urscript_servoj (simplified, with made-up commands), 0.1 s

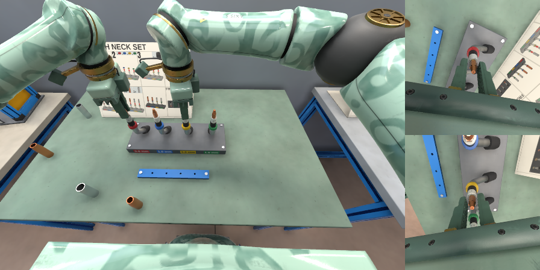R joints 109 0 -94 79 -115 107 124, 475 63 194, 0 0 -100, 98 19 0, 19. L joints 87 49 -66 110 138 -136 -150, 472 243 196, 0 0 -100, 98 18 0, 19. Torso joints 282. Base. Camera 162 2 508, 59 1 -81, 2 -100 0
right: servoj([1.8952, 0.0035, -1.6360, 1.3857, -2.0016, 1.8608, 2.1590])
right: rq_move(210)
left: servoj([1.5185, 0.8612, -1.1434, 1.9124, 2.4087, -2.3739, -2.6263])
left: rq_move(210)
set_torso([0.282])
set_base([0.000, 0.000, 0.0000])

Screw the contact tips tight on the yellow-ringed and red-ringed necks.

right: servoj([1.9269, 0.0036, -1.6755, 1.3924, -1.9395, 1.8122, 1.6740])
right: rq_move(196)
left: servoj([1.6049, 0.8835, -1.2589, 1.9120, 2.3716, -2.2570, -2.1888])
left: rq_move(196)
